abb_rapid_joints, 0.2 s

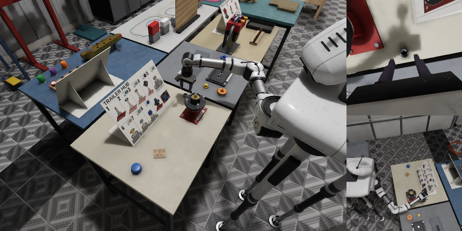R joints 57 90 -88 90 -90 91 -69, 789 -113 66, 0 0 -100, 98 21 0, 51. Torso joints 599. Base. Camera 192 643 944, 44 -47 -77, -73 -68 0
MoveAbsJ [56.5,89.7,-88.3,89.8,-90.3,91.4,-68.6], vmax, fine, tool0;
g_MoveTo 51.1;
Set_torso [599.5];
Set_base [0.0,0.0,0.0];

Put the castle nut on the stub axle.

MoveAbsJ [56.6,89.5,-88.6,89.9,-90.6,91.1,-68.6], vmax, fine, tool0;
Set_base [0.0,-0.1,0.0];
